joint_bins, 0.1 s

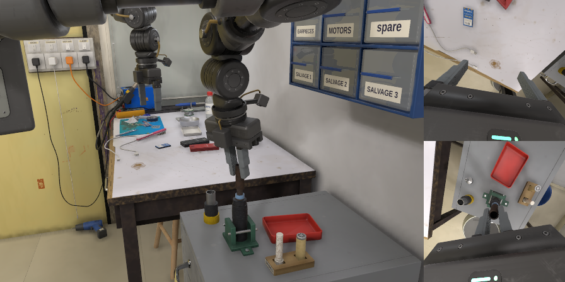R joints 94 29 -109 114 -68 -14 158, 506 -185 176, 20 5 -98, 25 -97 0, 18. L joints 108 41 -119 97 -71 11 144, 541 344 238, 0 0 -100, 0 -100 0, 110. Torso joints 745. Base. Camera 72 -749 460, 52 80 -29, 83 -55 -3

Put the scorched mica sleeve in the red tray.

130 128 128 129 128 130 129 29 126 128 128 128 130 126 128 255 132 128 128 128
